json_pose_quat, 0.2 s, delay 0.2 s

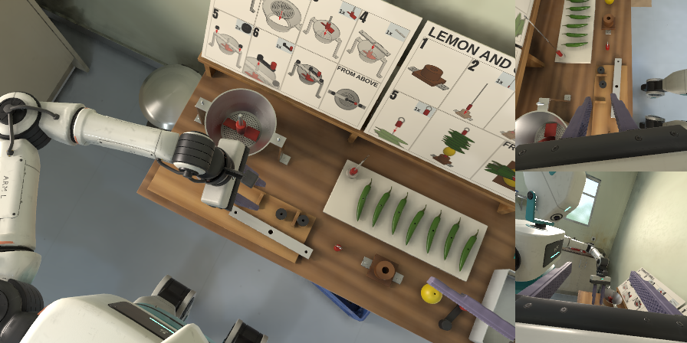R 330 -268 1265, 9 99 -7, 98 -8 16, 128. L 435 32 916, 11 -41 -91, -97 -25 0, 42. Base. Camera 283 -59 1915, 19 11 -97, 51 -86 0
{"right": {"position": [0.330, -0.268, 1.265], "rotation": [0.418, -0.500, -0.533, -0.539], "gripper": 0.128}, "left": {"position": [0.435, 0.032, 0.916], "rotation": [0.130, 0.773, -0.597, 0.171], "gripper": 0.042}, "base": [0.000, 0.000, 0.000]}

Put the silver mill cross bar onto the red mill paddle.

{"left": {"position": [0.398, 0.000, 0.838], "rotation": [0.152, 0.710, -0.669, 0.159]}}
